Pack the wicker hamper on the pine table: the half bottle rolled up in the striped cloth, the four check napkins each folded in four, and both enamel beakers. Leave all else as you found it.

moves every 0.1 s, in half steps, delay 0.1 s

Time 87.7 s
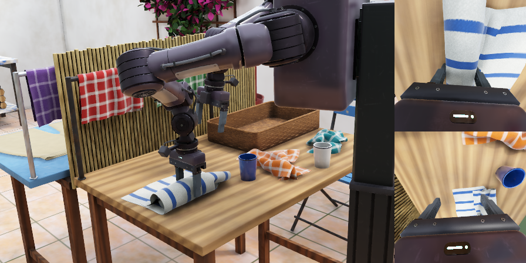C517 R503606610484599497567509427098e570509652 L486637552500600500432500573061e468536488

L500506500502498500508
hold
L501508498500500500510
L501508498500500500508
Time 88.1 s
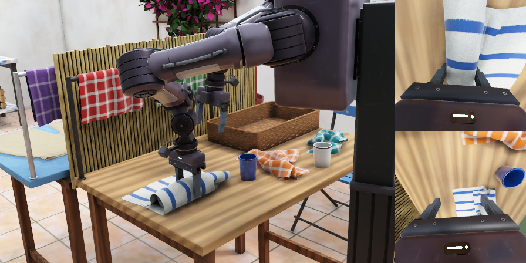C517 R503606610484599497567509427098e570509652 L486637552500600500432500573062e468536488

L502502500500500500513
hold
L503498497
hold
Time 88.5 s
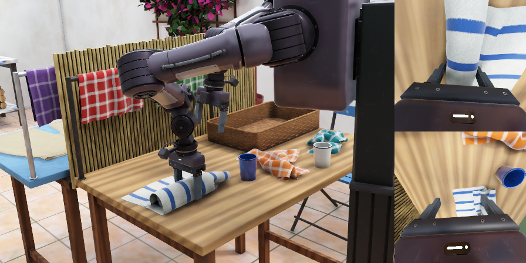C517 R503606610484599497567509427098e570509652 L486639552500600500432500573071e468536488

hold
hold
hold
hold
L501482498e498488500
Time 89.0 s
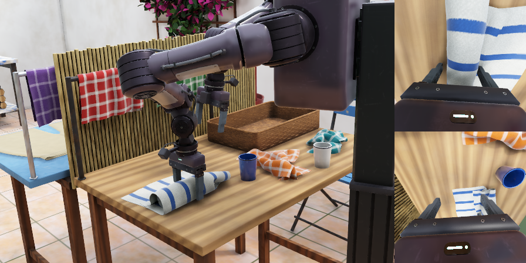C517 R503606610484599497567509427098e570509652 L486639552500600500432500573084e468536488

L501462498500502500504e496476499
L502442500e495470495
L501434498500506500503e494464493
L499448496500516500500e497472497
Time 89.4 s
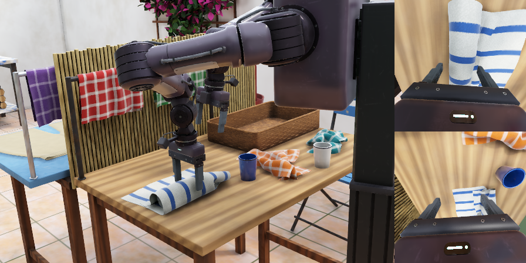C517 R503606610484599497567509427098e570509652 L486629552500600500433500574085e467532487

L499470496500526500500e500484498
L500482498500532500500e499482502
L499484496500532500500e499484504
L499486496500532500500
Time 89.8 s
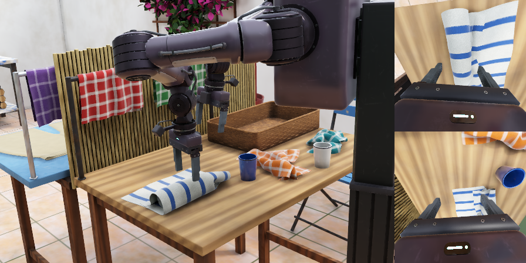C517 R503606610484599497568509427098e570509652 L485623551500600500449500586087e467526486

L499488496500532500497
L499492496500532500500
L501496498500532500500
L501500498500532500500
